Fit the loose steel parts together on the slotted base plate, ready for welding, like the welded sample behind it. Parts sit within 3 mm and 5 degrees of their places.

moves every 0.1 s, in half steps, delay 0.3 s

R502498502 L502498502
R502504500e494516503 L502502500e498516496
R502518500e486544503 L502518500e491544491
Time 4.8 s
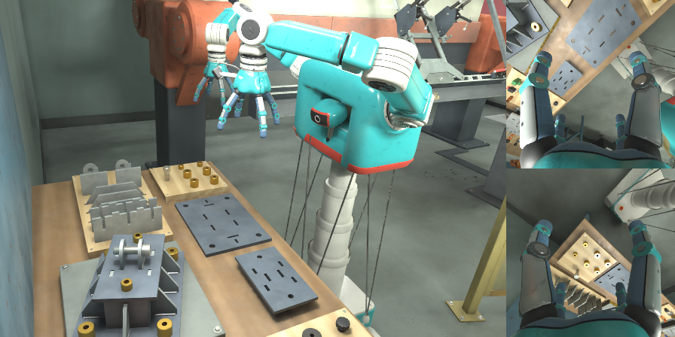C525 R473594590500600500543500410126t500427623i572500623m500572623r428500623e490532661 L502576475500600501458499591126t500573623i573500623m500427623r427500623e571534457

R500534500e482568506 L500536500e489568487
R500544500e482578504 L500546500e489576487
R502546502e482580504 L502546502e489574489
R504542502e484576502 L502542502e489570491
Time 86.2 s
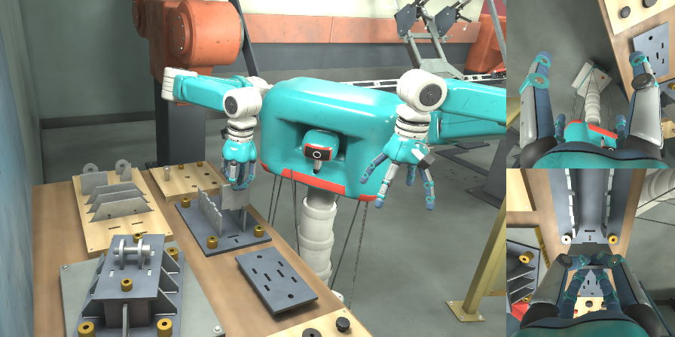C525 R498619472501600500595499469005t500491622i509500622m500510623r490500622e452569529 L579593432500600500431500427126t500573623i573500623m500427623r427500623e649552446

R502522504
R502508502
hold
R500498502
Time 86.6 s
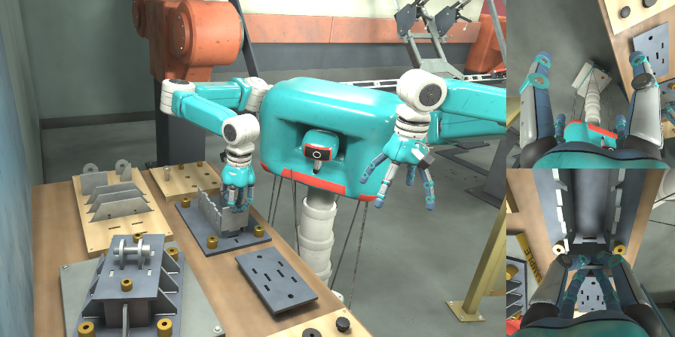C525 R498633472501600500595499469005t500491622i509500622m500510623r490500622e451577528 L579593432500600500431500427126t500573623i573500623m500427623r427500623e649552446

hold
hold
hold
R500496504
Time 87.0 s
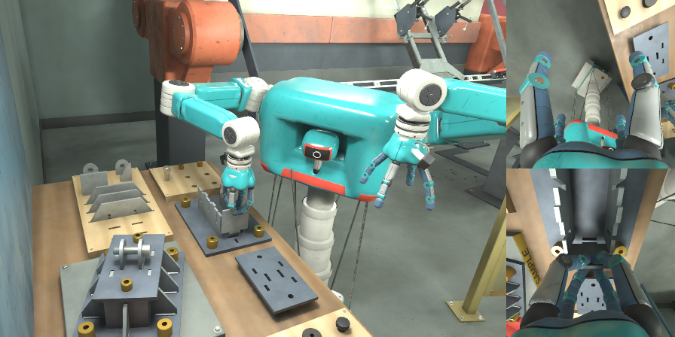C525 R498635472501600500595499469005t500491622i509500622m500510623r490500622e451578528 L579593432500600500431500427126t500573623i573500623m500427623r427500623e649552446

R497500506498500498500
R495502509498502496500t500521485m501467473r529500476
R497504506
R500506504500500498500m501467473
R500506504m501467473
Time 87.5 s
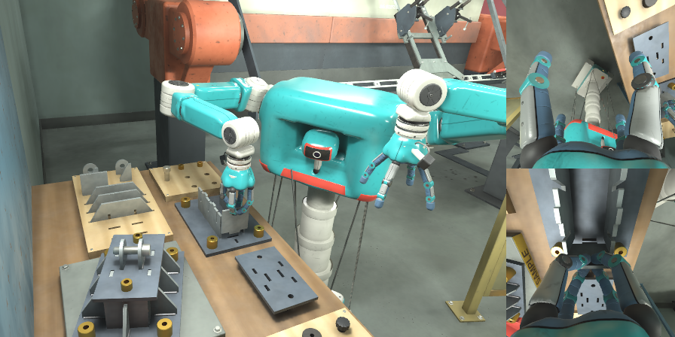C525 R498635472501600499595498469005t500491622i509500622m500510623r490500622e450579528 L579593432500600500431500427126t500573623i573500623m500427623r427500623e649552446

R500506502m501467473
R500508502m501467473
R500508502m501467473
R500506502m501467473
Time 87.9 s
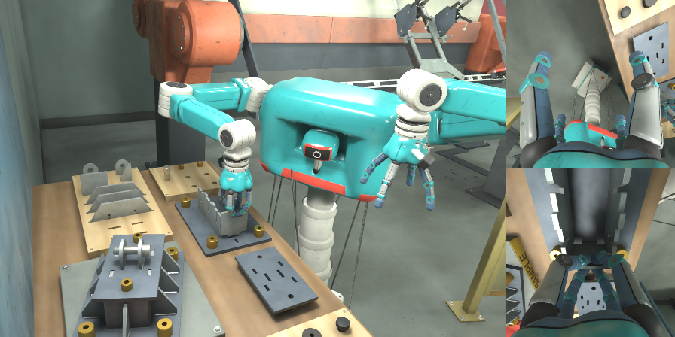C525 R497637473503600499595497469005t500491622i509500622m500509623r490500622e449580530 L579593432500600500431500427126t500573623i573500623m500427623r427500623e649552446

R500504502m501467473
R500502504m501467473
Rm502467473
Rm502467473
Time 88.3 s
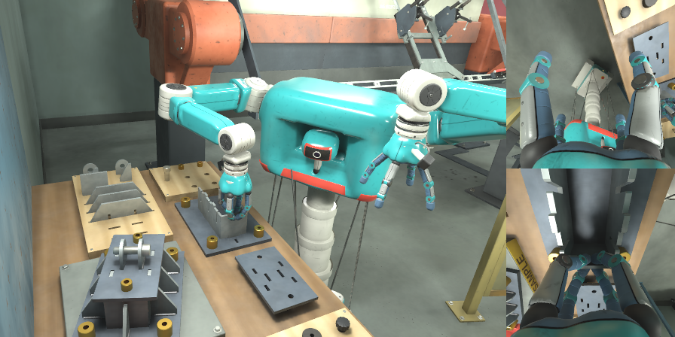C525 R497640473503600499595497469005t500491622i509500622m500509623r490500622e449582529 L579593432500600500431500427126t500573623i573500623m500427623r427500623e649552446

Rm502467473
Rm502467473
R500496502500500500500m502467473
Rm502467473
Rm502467473
Rm502467473
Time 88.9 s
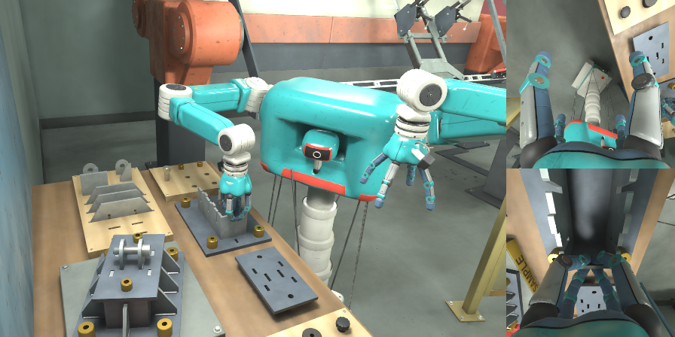C525 R497640473503600499595496469005t500491622i509500622m500509623r490500622e449582530 L579593432500600500431500427126t500573623i573500623m500427623r427500623e649552446

Rt501518488i472500479m502471478r526500480
Rt500508496i487500493m501486493r512500493
Rt500499500i501500500m500501500r499500500
Rt500498500i502500500m500502500r498500500
R500498502t500497500i503500500m500503500r497500500
Rt500497499i503500499m500503499r497500499
Rt500496500i505500500m500505499r495500500
Rt500496500m500505499r495500500
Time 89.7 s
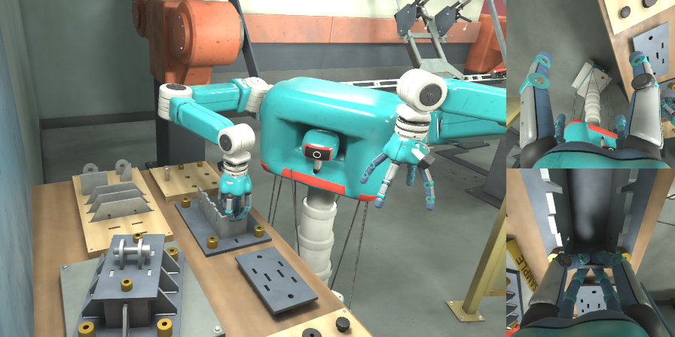C525 R497640473503600499595496469009t500489623i511500623m500512624r488500623e449582530 L579593432500600500431500427126t500573623i573500623m500427623r427500623e649552446

R502496502r497500501
R502486502m500501501r500500501
R502472502
R489458507m500499500r501500500
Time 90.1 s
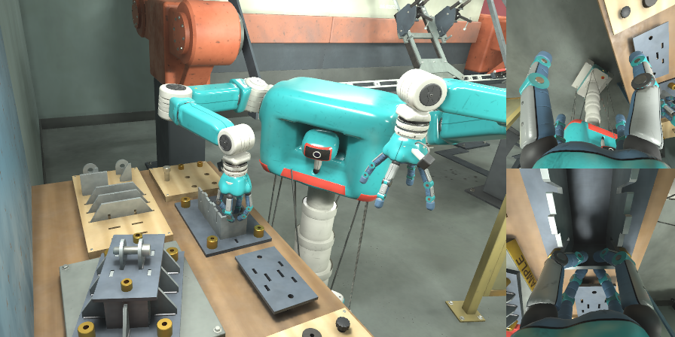C525 R497640473503600499595496469018t500485623i515500623m500516623r484500622e449582530 L579593432500600500431500427126t500573623i573500623m500427623r427500623e649552446

R469450515
R442456526
R419470536
R407484539502500502500
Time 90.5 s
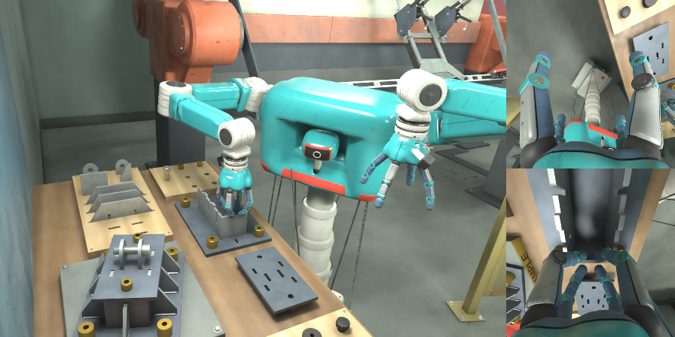C525 R496635474503600499595496469021t500483623i517500623m500517624r483500623e448579531 L579593432500600500431500427126t500573623i573500623m500427623r427500623e649552446

R403492540
R406494542
R406494542
R403494540
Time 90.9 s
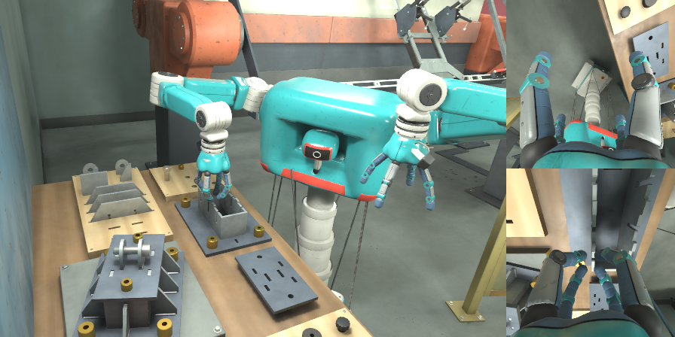C525 R479628480503600499595497469020t500483623i517500623m500516623r484500623e439576543 L579593432500600500431500427126t500573623i573500623m500427623r427500623e649552446

R403494540
R405494540
R405494540
R405494540500500502500
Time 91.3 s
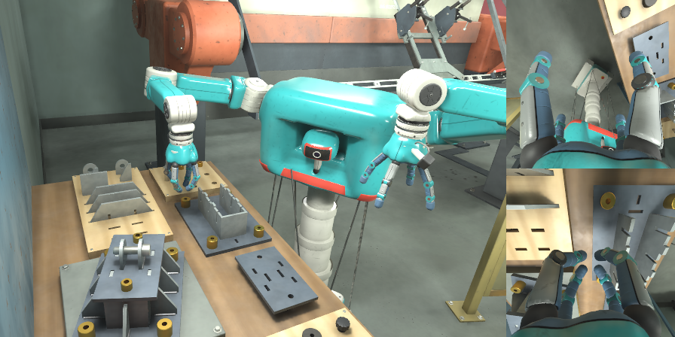C525 R458628489502600499595497469020t500483623i517500623m500516623r484500623e432575558 L579593432500600500431500427126t500573623i573500623m500427623r427500623e649552446

R403494540
R403494540
R405494540
R406494542500500502500
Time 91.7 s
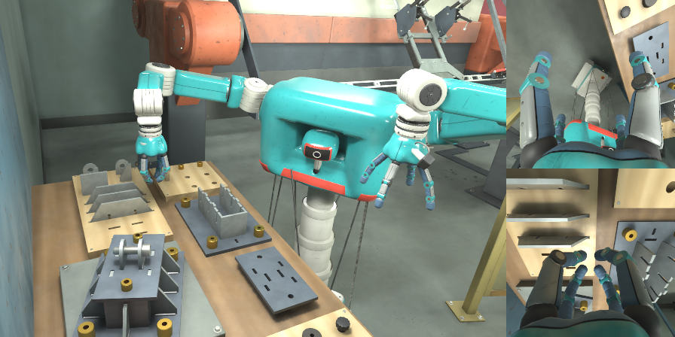C525 R439627496502600499595498469020t500483623i517500623m500516623r484500623e429575570 L579593432500600500431500427126t500573623i573500623m500427623r427500623e649552446

R404494542
R403496540
R405498540500500502500
R423506532
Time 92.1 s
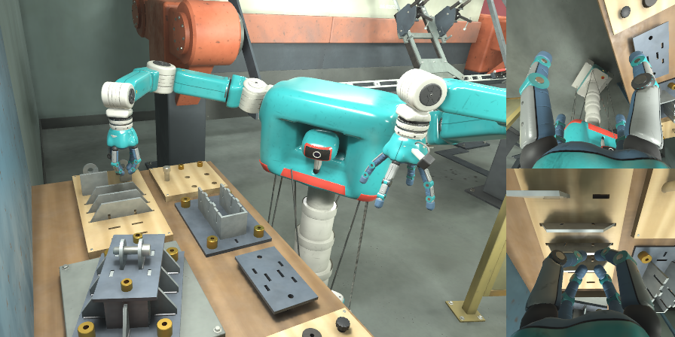C525 R414626506502600500595498469020t500483623i517500623m500516623r484500623e428575577 L579593432500600500431500427126t500573623i573500623m500427623r427500623e649552446

R446514523
R469516513
R490512505
R500506500
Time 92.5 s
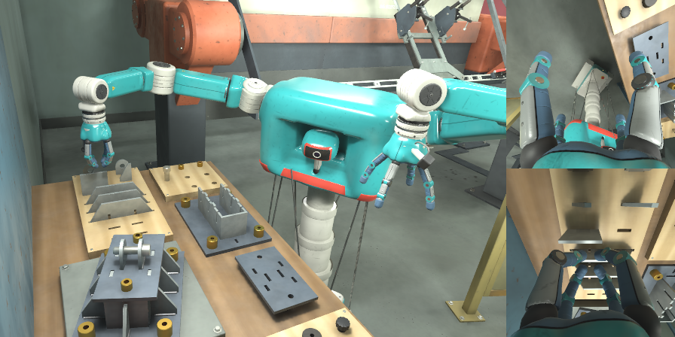C525 R394627514502600500595498469020t500483623i517500623m500516623r484500623e428577578 L579593432500600500431500427126t500573623i573500623m500427623r427500623e649552446

R502502500
hold
hold
hold
